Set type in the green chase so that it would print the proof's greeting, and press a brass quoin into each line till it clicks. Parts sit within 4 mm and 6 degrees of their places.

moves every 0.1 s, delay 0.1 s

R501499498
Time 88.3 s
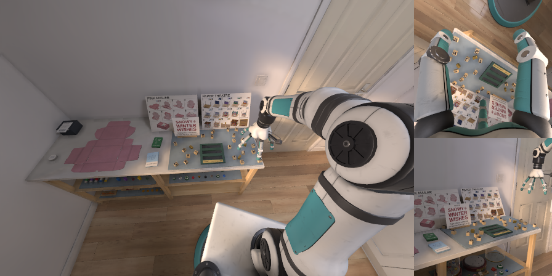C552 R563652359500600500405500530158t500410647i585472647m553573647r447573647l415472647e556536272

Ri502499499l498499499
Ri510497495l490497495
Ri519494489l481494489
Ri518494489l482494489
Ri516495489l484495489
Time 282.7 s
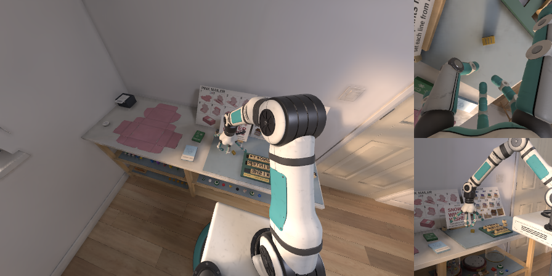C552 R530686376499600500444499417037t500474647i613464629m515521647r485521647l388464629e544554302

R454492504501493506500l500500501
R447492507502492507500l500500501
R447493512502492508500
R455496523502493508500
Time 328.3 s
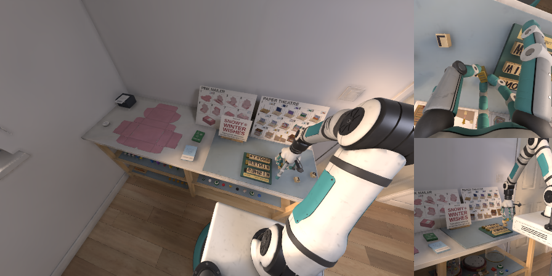C552 R609687346499600494447504585023t500481647i597469641m510514646r488518648l404469641e578548290

R441502500497519500500
R441504499497519500500
R441504500497520500500
R443505500498519500500
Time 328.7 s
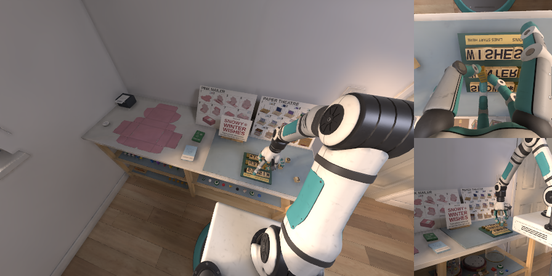C552 R584688346498599490473509596023t500481647i596469642m510514646r488518648l405469642e567546291

R448506499498517500500
R460507499498513500500
R476506499499508500500
R490505499
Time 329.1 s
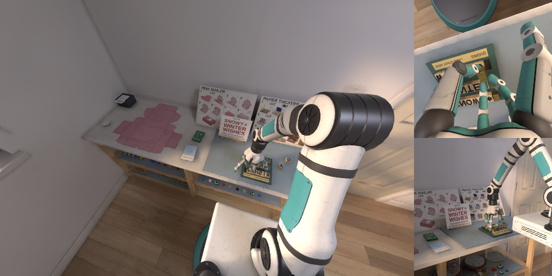C552 R562691346497599487497513599023t500481647i596469642m510514646r488518648l405469642e558546294

R497502499500501501500
hold
hold
hold
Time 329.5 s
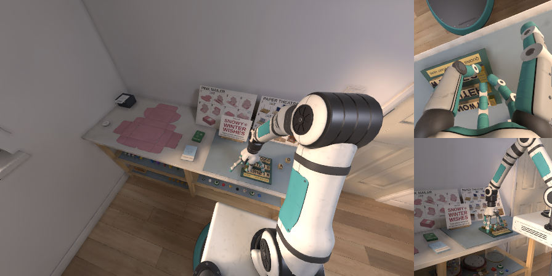C552 R559692346496599487500513599023t500481647i596469642m510514646r488518648l405469642e557547295

hold
hold
R502498499
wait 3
R502504498500499499500
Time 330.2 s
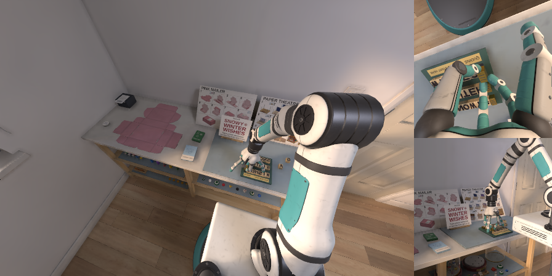C552 R559692346496599487500513599023t500481647i596469642m510514646r488518648l405469642e557547295

R503508497501497499500
R503508497
R504506498
R504505498
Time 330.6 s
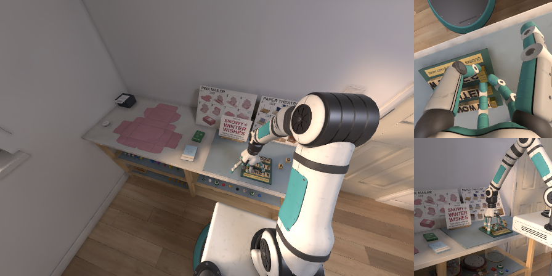C552 R560695345498599488498512599023t500481647i596469642m510514646r488518648l405469642e557548296

R502504499
R501502501500500499500
R501500502500500498500t500504498r504495497
R500501500506499495500t500501499m499500500r501498499
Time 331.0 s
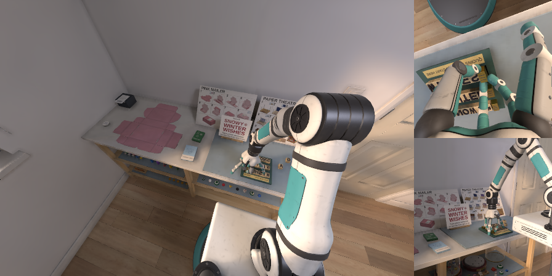C552 R561697345498599487498513599023t500481647i596469642m510514646r488518648l405469642e558549298

R498502497511499493500t500499500m500501500r500501500
R497502496509500494500m501501500r499501500
R498503497504500496500m501502500r499501500
Rt500499500r499501500
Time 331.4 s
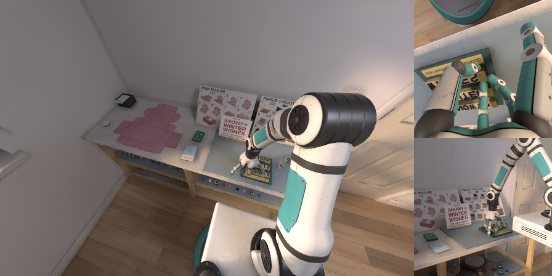C552 R560698345506600497498503600025t500479647i596469642m510514646r487520648l405469642e555547296

R500500499501500499500t500497500m502503500r498502500
Rt500494499i506498497m504505500r497503499l494498497
Ri510496493m504505500r498502499l489496493
Rt500497500i512496491m503504501r499500500l487496491
